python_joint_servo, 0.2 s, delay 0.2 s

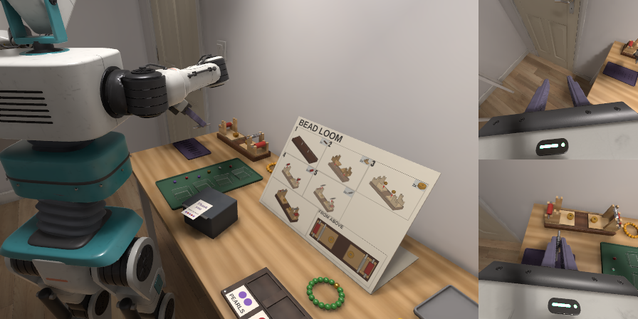R joints 88 20 -104 85 -128 95 119, 597 -199 120, 44 -50 -75, -76 -65 -1, 11. L joints 120 72 -103 127 -106 65 49, 516 262 314, 69 -14 -71, -20 -98 0, 46. Torso joints 400. Camera -578 -553 586, 87 14 -47, 15 -99 -2
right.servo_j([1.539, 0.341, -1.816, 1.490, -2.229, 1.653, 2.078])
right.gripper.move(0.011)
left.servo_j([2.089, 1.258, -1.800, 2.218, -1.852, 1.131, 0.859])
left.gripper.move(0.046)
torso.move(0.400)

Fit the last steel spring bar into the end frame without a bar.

right.servo_j([1.597, 0.404, -1.790, 1.292, -2.208, 1.528, 1.824])
right.gripper.move(0.000)
